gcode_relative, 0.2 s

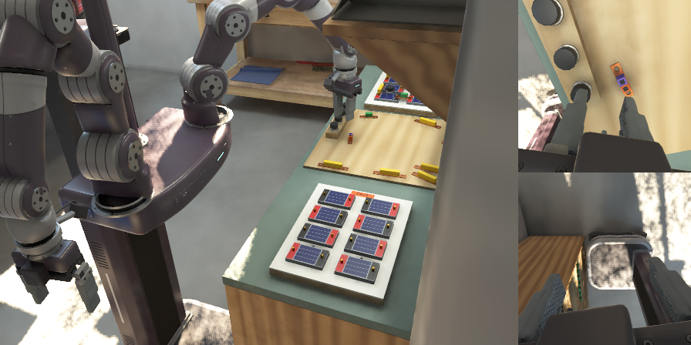R 101 -421 159, 0 1 -100, -99 -17 0, 94. L 344 518 90, 1 -1 -100, 90 -44 2, 38. Base. Camera 680 -792 782, -37 75 -56, 91 40 -7

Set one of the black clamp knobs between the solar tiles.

T2 G91 G1 X-15.3 Y45.8 Z-3.2 A0.1 B-0.1 C4.6 S37.8
